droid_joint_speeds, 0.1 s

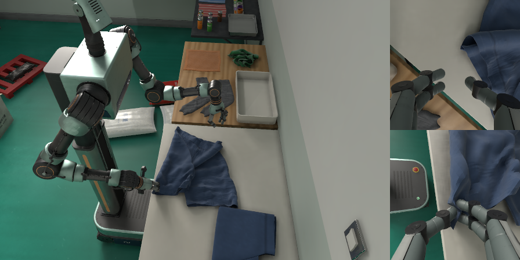R joints -43 14 119 35 -53 -4, 255 -197 43, 34 38 -86, 94 -7 34, 0, tips 0 -4 144, 12 9 146, -12 9 146. L joints 19 -3 86 1 -97 43, 544 203 127, 13 -7 -99, -74 -67 -5, 31, tips 0 24 146, 12 -24 147, -12 -23 147. Torso joints 832. Base. Camera 524 -946 1336, -6 67 -74, 99 11 1

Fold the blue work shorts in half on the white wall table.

[0.05, -0.03, -0.01, 0.02, -0.10, -0.13, 1.00, 0.000, 0.000, 0.000, 0.000, 0.000, 0.000, 0.000, 0.000, 0.000, 0.00, 0.00, 0.00, 0.00, 0.00, 0.00, 0.76, 0.000, 0.000, 0.000, 0.000, 0.000, 0.000, 0.000, 0.000, 0.000, 0.000, 0.009, 0.014, -0.10]
